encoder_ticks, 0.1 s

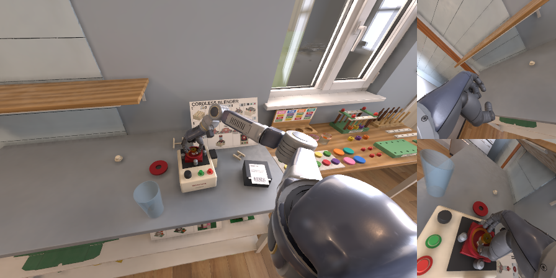R joints 53 78 -82 66 102 -64 -45, 591 -271 145, -1 2 -100, 62 78 1, 41, tips 14 20 124, 24 78 125, 6 74 125, -10 40 64, -21 39 58. L joints 69 66 -47 121 50 -91 29, 482 318 333, 33 3 -94, -94 -8 -34, 15, tips 17 -25 106, 17 -68 108, 6 -44 74, -10 -40 66, -21 -39 59. Torso joints 602. Base. Head -33 39. Camera 106 -46 653, 65 -42 -64, -54 -84 0
2650,2934,1113,2798,3213,1317,1534,41,14,20,124,24,78,125,6,74,125,-10,40,64,-21,39,58,2828,2798,1513,3422,2617,1010,2375,15,17,-25,106,17,-68,108,6,-44,74,-10,-40,66,-21,-39,59,602,0,0,2048,1675,2497

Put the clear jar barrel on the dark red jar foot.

2643,2939,1119,2784,3217,1310,1528,38,15,20,124,24,74,125,6,74,125,-10,40,66,-21,39,60,2828,2797,1513,3422,2617,1011,2375,15,17,-25,106,17,-68,107,6,-44,74,-10,-40,66,-21,-39,58,602,0,0,2048,1675,2497
